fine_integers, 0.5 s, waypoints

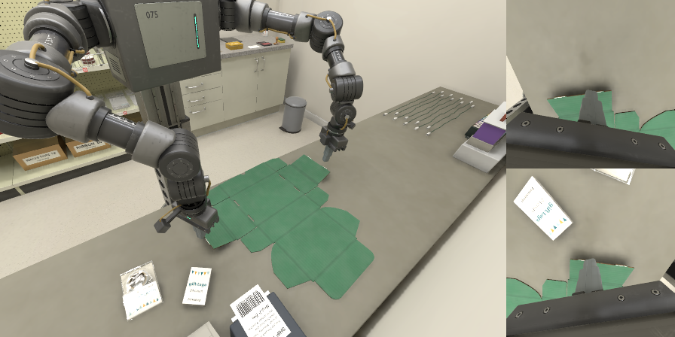R 544 -238 64, 1 4 -100, -96 -29 -2, 0. L 593 331 63, 0 -4 -100, 89 -45 1, 0. Camera 883 -397 630, -52 54 -66, 69 72 4
54389,-23754,6389,-24956,18505,272,0,59273,33125,6309,26489,16332,-302,0

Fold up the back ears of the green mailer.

62405,-17062,3876,-25291,18777,-98,0,66002,25138,3792,26822,16546,99,0
